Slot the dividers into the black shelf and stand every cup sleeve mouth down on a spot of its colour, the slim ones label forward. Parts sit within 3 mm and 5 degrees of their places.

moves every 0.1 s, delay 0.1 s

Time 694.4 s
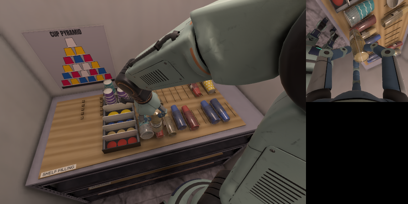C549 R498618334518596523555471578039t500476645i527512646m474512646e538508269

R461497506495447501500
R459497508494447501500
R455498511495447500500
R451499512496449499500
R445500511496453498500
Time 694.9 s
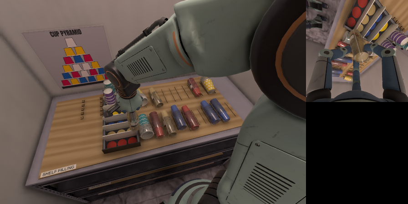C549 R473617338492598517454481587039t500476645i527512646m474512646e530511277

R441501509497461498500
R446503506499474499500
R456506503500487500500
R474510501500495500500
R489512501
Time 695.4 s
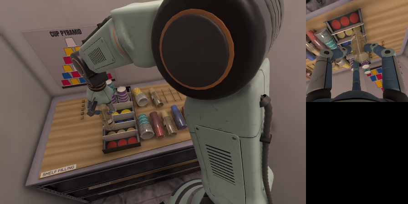C549 R445619341489599508416487553039t500476645i527512646m474512646e513519288

R498510501
R500507500
hold
hold
hold
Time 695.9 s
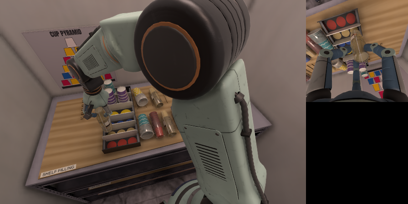C549 R443623341489599508416486553039t500476645i527512646m474512646e512520289

R501500500
hold
hold
hold
hold
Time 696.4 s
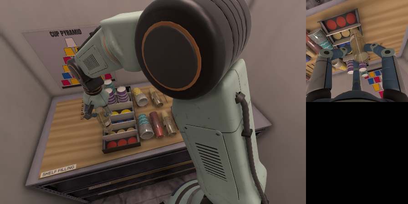C549 R444623341489599508416486553039t500476645i527512646m474512646e512520289

hold
hold
hold
hold
hold
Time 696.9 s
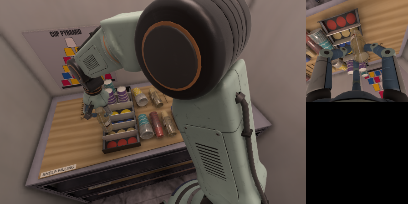C549 R444623341489599508416486553039t500476645i527512646m474512646e512520289

hold
hold
hold
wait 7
R500501500
R500507500
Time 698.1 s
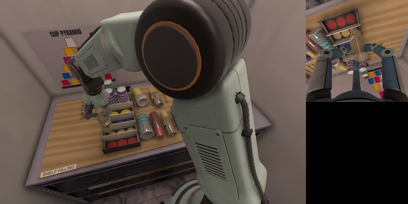C549 R444623341489599508416486553039t500476645i527512646m474512646e512520289

R501514500
R501518501499500499500
R501518501
R500518501
R500517501
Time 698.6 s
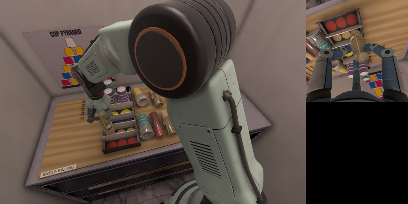C549 R444630341490599507416488553039t500476645i527512646m474512646e509522291

R501516500
R500513500
R499511500
R499510500
R499508500
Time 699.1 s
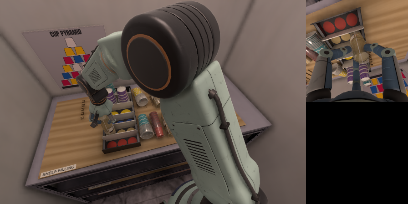C549 R444638341490599507416488553039t500476645i527512646m474512646e506525294

R499505500
R499503500
R500502500
hold
hold
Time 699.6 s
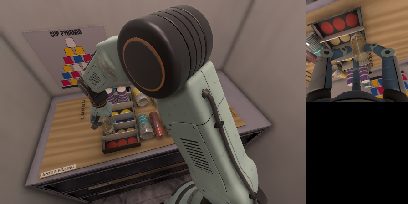C549 R444641342490599507416488553039t500476645i527512646m474512646e505526295

hold
hold
hold
R500501500t500499500i494500499m506500499
R500502500t500496501i497502500m503502500
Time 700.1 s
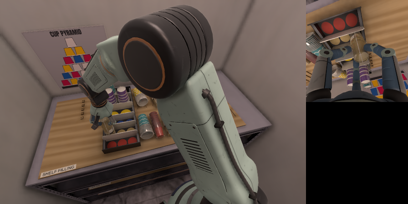C549 R444641342490599507416488553039t500476645i527512646m474512646e505526295

Rt500491502i502504501m498504501
Rt500490502i504505501m496505501
Ri504504500m496504500
R501501500
Ri501501500
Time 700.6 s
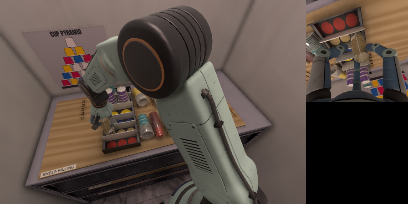C549 R444642342490599507416488553053t500466647i530517647m470517647e505526295

hold
hold
R500495500
R500489500
R502481501
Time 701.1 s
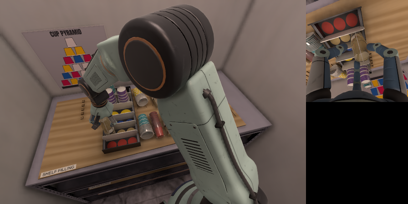C549 R444640342490599507416488553055t500465647i531518647m469518647e505526295

R506476503500501500500
R518479508500505500500
R531485514501512499500
R543493519501525497500
R549499522501537496500
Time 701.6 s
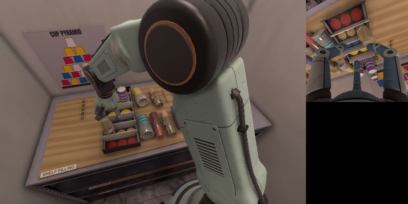C549 R454631346492599509424488564055t500465647i531518647m469518647e513521292

R547503522501545495500
R542505520501548494500
R540507519500550494500
R540507520499550495500
R541508521498551495500
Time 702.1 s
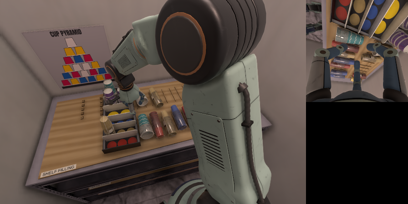C549 R481633359511599507510492599055t500465647i531518647m469518647e518521297

R542509520497551495500
R541509520496550496500
R541509520496550497500
R542509520495550497500
R542509520495551498500
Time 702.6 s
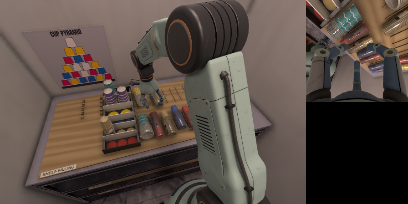C549 R502637368516598487582495557055t500465647i531518647m469518647e522527309

R542509520495550500500
R543509520495550501500
R543510519496549502500
R542510518496549502500
R542510518497549503500
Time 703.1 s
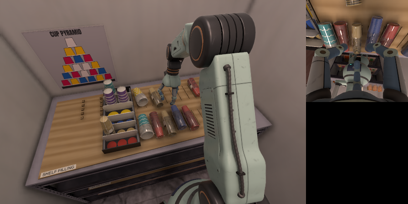C549 R527643380489595471590497457055t500465647i531518647m469518647e539536324

R543512518498549504500
R546513520499546504500
R549516521499542504500
R545518519500530503500
R536520516500517501500
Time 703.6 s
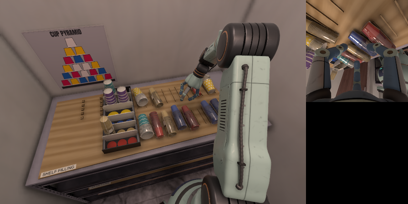C549 R549650390465593486535499406055t500465647i531518647m469518647e554541328

R520520510500507500500
R506519504
R499514500
R498508500
R499504499
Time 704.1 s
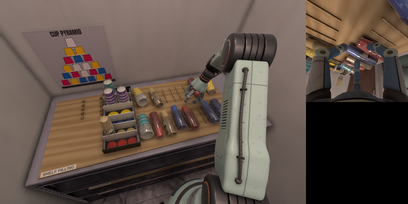C549 R556659394463592490525499403055t500465647i531518647m469518647e561549333

hold
hold
hold
R498505500t500498500i501500500
R497511500
R494520499
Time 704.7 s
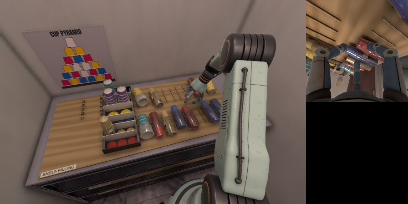C549 R556661394463592490525499403055t500465647i531518647m469518647e561549334

R492526499
R492526499
R493521499
R496514499
R497508499
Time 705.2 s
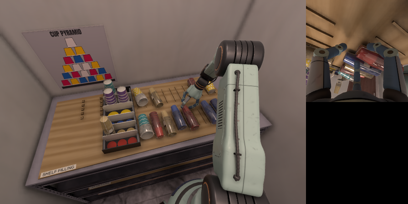C549 R552673393463592489525499403057t500463647i532518647m469518647e560556338

R499504499
hold
R500500500
hold
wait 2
Rt500512500i490495500m509495500
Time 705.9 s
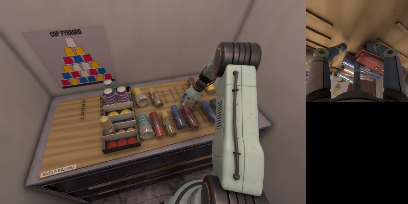C549 R552675393463592490525499403057t500463647i532518647m469518647e560556338

R499500501t500504499i495498499m504498499
Rt500504500i496498500m503498500
Rt500502499i497499499m502499499
Rt500507499i493496498m507496498
Ri492496498m508496498
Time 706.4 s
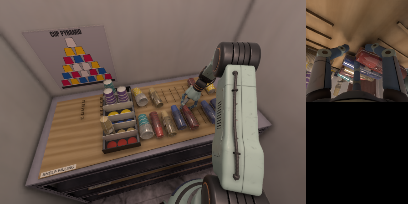C549 R551675393463592490525499403046t500471646i527515647m472516646e560556338

Rt500504499
R500501500i493498498
hold
R499500500
R500496499501499500500
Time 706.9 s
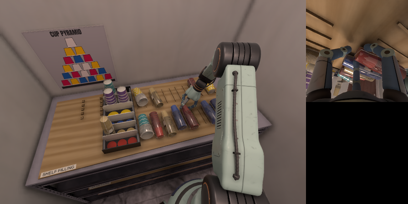C549 R551675393463592490525499403039t500476645i526513646m473513646e560557338

R500490497501497500500
R501480494501494500500
R501471490501491499500
R502463482499488495500
R503458474496484492500
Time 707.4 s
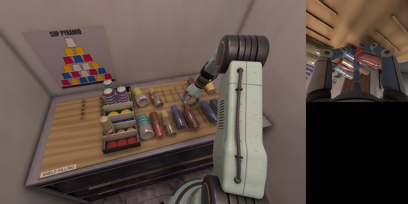C549 R552665389466593487536500407039t500476645i526512646m473513646e558550335

R505460467492482487500
R507466461489483482500
R508474455489485479500
R509481452489488478500
R510488450491491477500
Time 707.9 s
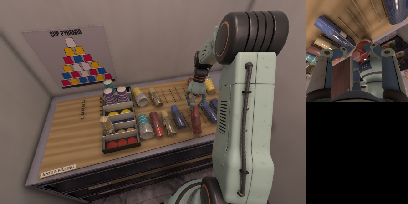C549 R556647368501595468558473423039t500476645i526512646m473512646e549534322

R510493453495495479500
R508486463498497486500
R506475477500499494500
R504463488
R501458496
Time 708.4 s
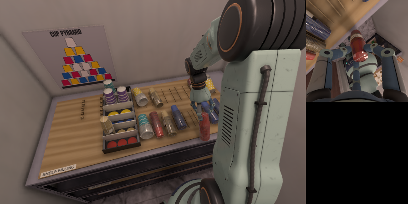C549 R561636349527589464554455428039t500476645i526512646m474512646e543523308

R500465500499500499500
R500478500
R500490500
hold
hold
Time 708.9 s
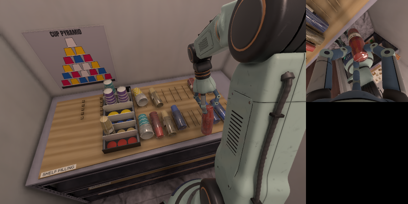C549 R561623348527589464553454429039t500476645i526512646m474512646e543517299

hold
hold
hold
hold
hold
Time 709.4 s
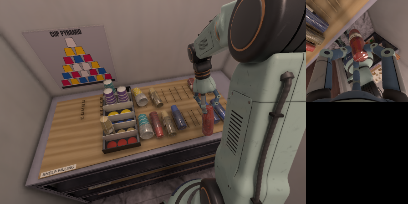C549 R561623348527589463553454429039t500476645i526512646m474512646e543518299

hold
hold
hold
hold
hold
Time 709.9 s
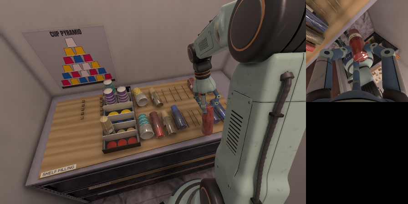C549 R561623348527589463553454429039t500476645i526512646m474512646e543518299

hold
hold
hold
hold
hold
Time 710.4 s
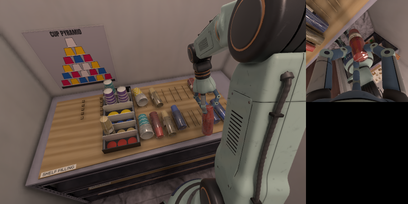C549 R561623348527589463553454429039t500476645i526512646m474512646e543518299

hold
R493499500
R485499498500498500500
R472499495501492500500
R459498490501485501500
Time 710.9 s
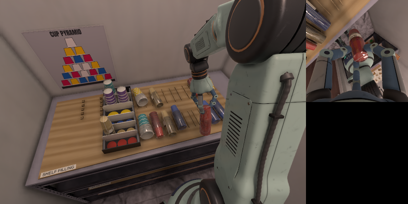C549 R555623347529589466557455432039t500476645i526512646m474512646e540517297

R450497483501475502500
R446496477502464503500
R449496472502455504500
R458496470501452504500
R464496470500450505500
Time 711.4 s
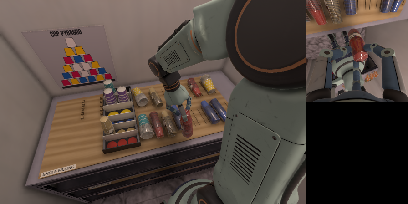C549 R531621337540591490588459476039t500476645i526512646m474512646e535512283

R470496473499450505500
R474497476498449505500
R478497479497450504500
R480497483496450504500
R482496487496449503500
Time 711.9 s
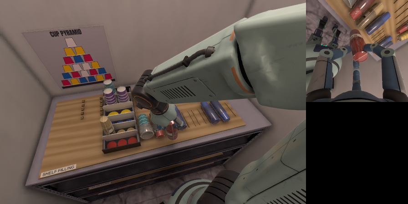C549 R515620324526594521572467561039t500476645i526512646m474512646e545507262

R483496492496449502500
R482497497496450502500
R480497501495449501500
R479497504495449500500
R476497508496449499500
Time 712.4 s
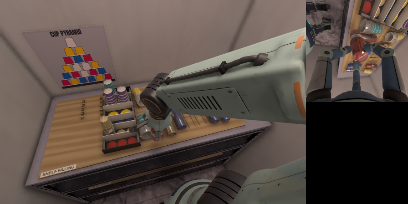C549 R504618321498597525490475596039t500476645i526512646m474512646e553508253

R473498509496449498500
R470498510496449497500
R467498511497448497500
R463498511498448497500
R460498509499448497500
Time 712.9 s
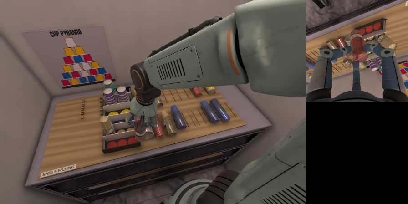C549 R485617327485599506409484539039t500476645i526512646m474512646e541508266

R456499507499448496500
R454499505500450496500
R448500502501454497500
R446502500501462498500
R451504499501474499500
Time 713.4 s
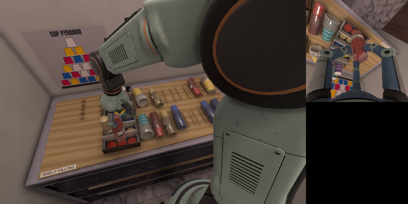C549 R461616328492600495409490459039t500476645i526512646m474512646e527512279

R461506498501486500500
R478509498
R492512499
R498510500
R500506500500500500500
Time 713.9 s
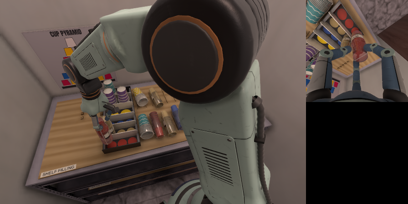C549 R447621328493600495419492443039t500476645i526512646m474512646e514518286

hold
hold
hold
hold
hold
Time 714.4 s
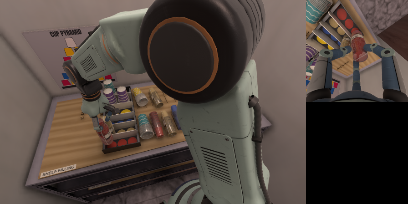C549 R447622328494600495419492442039t500476645i526512646m474512646e513518286

hold
hold
hold
hold
hold
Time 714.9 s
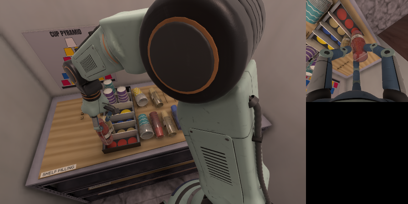C549 R447622328494600495419492443039t500476645i526512646m474512646e513518286

hold
hold
hold
hold
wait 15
R500504502
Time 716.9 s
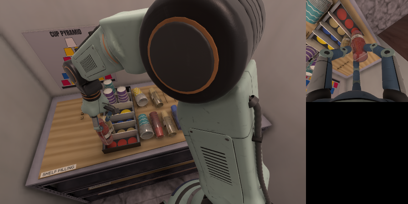C549 R447622328494600495419492443039t500476645i526512646m474512646e513518286

R500507503
R500510503
R500512502501500500500
R501515501
R501516499
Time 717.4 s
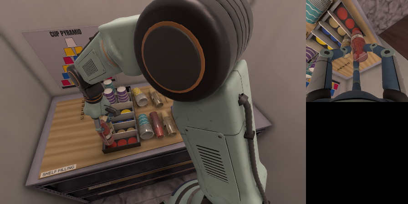C549 R447627329494600495419492442039t500476645i526512646m474512646e512520288

R501517500
R501516500
R500515500
R499514500
R499512500
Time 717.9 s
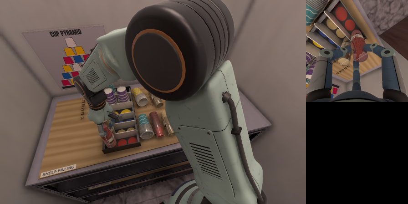C549 R447636329494600495419492443039t500476645i526512646m474512646e509522290

R499510500
R499508501
R500505501
R500502500
R500501500
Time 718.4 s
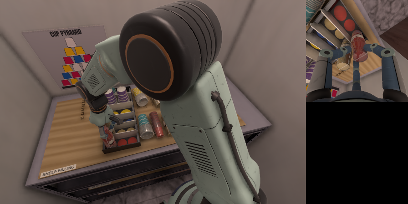C549 R447641329494600495419492443039t500476645i526512646m474512646e506524292

hold
hold
hold
hold
R500501500
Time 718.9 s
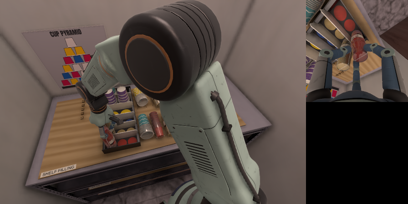C549 R447641329494600495419492443039t500476645i526512646m474512646e506524292

R500503500t500498500i495500499m504500499
Rt500493501i500503500m500503500
R501500501t500490501i504505500m497505500
Rt500491501m496505500
Ri504504500
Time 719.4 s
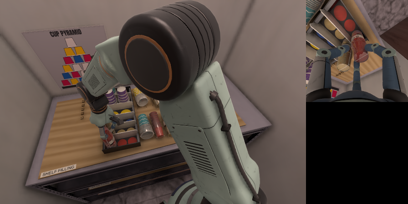C549 R447641330494600495419492443050t500467646i529516646m471517646e506524292

hold
Ri501501500
hold
hold
R500495500
R501490501
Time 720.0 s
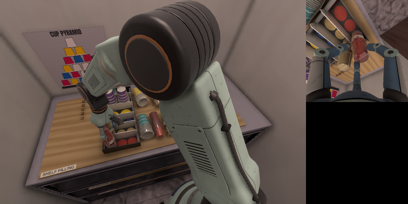C549 R447641330494600495419492443055t500465646i531518646m469518646e507524292

R505485504
R511482508500502500500
R523487516500511500500
R534494523501522500500
R537499525501535500500
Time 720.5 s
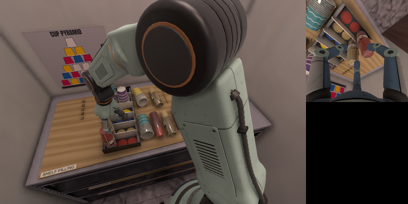C549 R457634336493600497410492457055t500465646i531518646m469518646e514520291

R534501524502545499500
R530503521502550498500
R526504519502551499500
R525504518502552498500
R525504517502552498500
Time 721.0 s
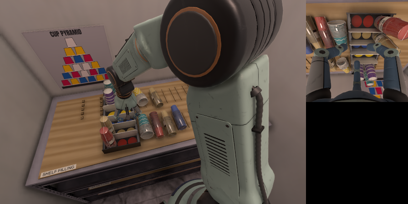C549 R472635347496600505407494537055t500465646i531518646m469518646e519519292

R525504517501552498500
R524505518500551498500
R525505519500552497500
R524505518500551497500
R524505518500551498500
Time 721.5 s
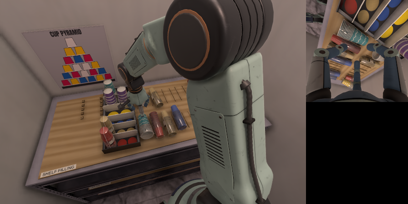C549 R487638358508600504490497599055t500465646i531518646m469518646e520521299

R525505518500551498500
R526505519499552498500
R525506519499552498500
R525506518498551499500
R526506518498552499500
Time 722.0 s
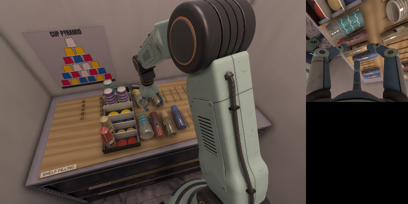C549 R500641367510599493570497571055t500465646i531518646m469518646e522525307

R526506519498552499500
R526506519499551500500
R526506518499551500500
R526506518499552501500
R526507517499551501500
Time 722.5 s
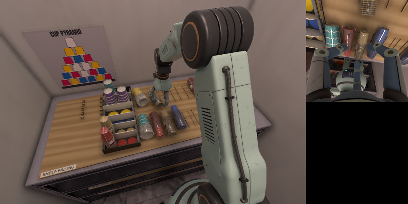C549 R514644377499599484598498480055t500465646i531518646m469518646e529531317

R526508518499551501500
R528510520499551502500
R531511521500548502500
R534514522500539501500
R532517522500527501500
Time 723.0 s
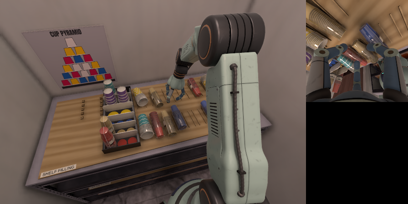C549 R529649388483598491542499409055t500465646i531518646m469518646e540535323

R521520516501515500500
R509520508
R501515502
R499509500
R499504500500500500500
